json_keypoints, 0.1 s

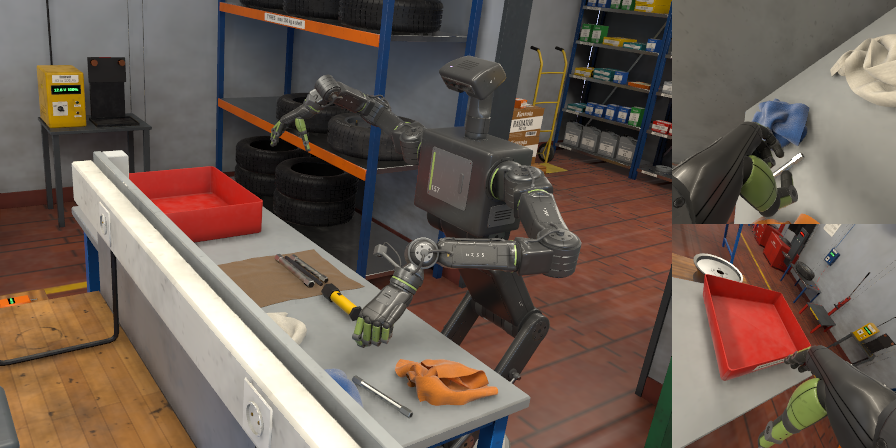R 325 -508 1135, 1 0 -100, 65 -76 0, 96, tips 15 -12 123, 21 106 124, 4 106 125, -13 107 122, -28 104 102. L 579 345 931, -1 0 -100, -99 -17 1, 11, tips 17 -29 106, 18 -65 108, 7 -44 74, -10 -40 66, -21 -39 60. Base. Camera 1355 1311 1670, -52 -77 -36, -84 53 8
{"right": {"points": [323.4, -508.7, 1254.7, 287.2, -464.1, 1134.4, 362.1, -552.7, 1135.0], "thumb": [15.0, -12.0, 123.1], "index": [21.1, 105.6, 124.2], "middle": [4.0, 106.3, 125.3], "ring": [-12.5, 106.7, 121.6], "little": [-28.1, 104.4, 102.2]}, "left": {"points": [580.4, 345.5, 1051.3, 564.2, 342.5, 931.5, 594.5, 347.6, 931.2], "thumb": [17.5, -28.8, 106.4], "index": [17.7, -65.1, 107.7], "middle": [6.6, -43.8, 74.2], "ring": [-9.8, -40.0, 66.1], "little": [-21.3, -39.2, 59.9]}, "base": [0.0, 0.0, 0.000]}

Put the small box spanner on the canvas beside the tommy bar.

{"right": {"points": [323.4, -508.8, 1254.7, 287.3, -464.1, 1134.4, 362.2, -552.7, 1135.0]}, "left": {"points": [590.8, 383.1, 1041.8, 575.2, 380.3, 921.9, 605.5, 385.7, 921.8], "thumb": [17.4, -29.3, 106.4], "index": [17.7, -65.3, 107.7], "middle": [6.6, -43.5, 73.9], "ring": [-9.8, -39.8, 65.9], "little": [-20.6, -39.3, 59.1]}}
